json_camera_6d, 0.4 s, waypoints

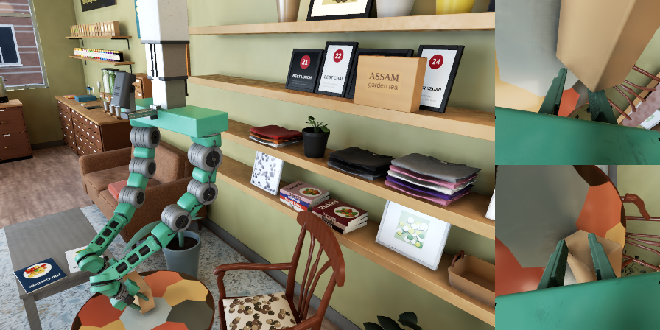R -569 554 1648, 51 60 62, 60 -76 25, 36. L -451 602 1508, 48 60 64, 61 -75 24, 36. Base. Camera 1845, 0 -94 -34
{"right": {"position": [-0.569, 0.554, 1.648], "rotation": [-0.617, -0.246, 0.748, 0.602, -0.760, 0.246], "gripper": 0.036}, "left": {"position": [-0.451, 0.602, 1.508], "rotation": [-0.627, -0.276, 0.728, 0.611, -0.754, 0.240], "gripper": 0.036}, "base": [0.000, 0.000, 0.000]}

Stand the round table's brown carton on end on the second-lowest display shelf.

{"right": {"position": [-0.573, 0.535, 1.669], "rotation": [-0.605, -0.250, 0.756, 0.663, -0.684, 0.305], "gripper": 0.053}, "left": {"position": [-0.440, 0.587, 1.483], "rotation": [-0.635, -0.281, 0.720, 0.646, -0.703, 0.295], "gripper": 0.066}, "base": [0.000, 0.000, 0.000]}
